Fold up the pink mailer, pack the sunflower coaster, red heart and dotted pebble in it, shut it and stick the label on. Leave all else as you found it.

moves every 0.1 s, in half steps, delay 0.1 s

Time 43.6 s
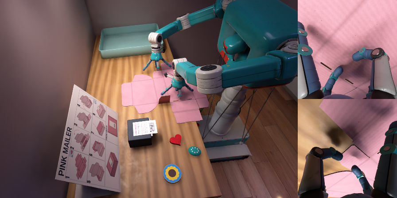C549 R503698489503597474512474404029t500479611i595500610m500521611r406500611e553645552 L531700434500600500488500599031t500522611i596500609m500478611r408500612e549616371

R503522496 L502524499
R503512492 L501518497t500500501
R502502486 Lr496500496
R501502481 Lm500500502
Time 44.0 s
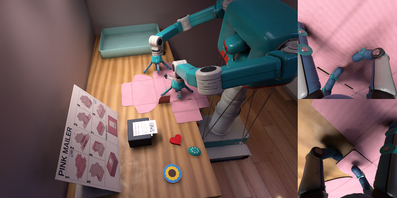C549 R503702487502597475512475404029t500479611i595500610m500521611r406500611e553646550 L531702435500600501488499599030t500521609i596500609m500478609r407500611e549617371

R502502483 Lt500501503r496500496
R502502487 Lm500501503r496500496
Lt500501504
Lm500501504r496500495
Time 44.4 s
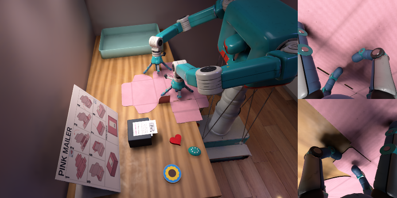C549 R503702486502597475512475404032t500476611i595500610m500521611r406500611e553646550 L531702435500600501488499599030t500521609i596500609m500478610r406500610e549617371

Lt500502504
R502502490495498498500t500504500 Lt500502504r496500495
R501494493485498497500 Lr498500498
R501484493471500497500t500505500 Lm500501504
R501478493464500496500 Lt500503505
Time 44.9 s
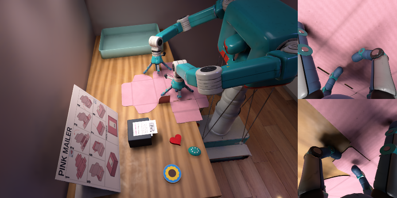C549 R503701486504595469512469406033t500475612i595500610m500521611r406500611e555647552 L531701435500600501488499599030t500521610i596500609m500478610r405500610e549617371

R503472492461498495500t500507498 Lr498500498
R502468487461498495500t500509497 Lr498500498
R502468483464500496500 Lt500504504
R504468478470500495500t500510496 Lr498500498
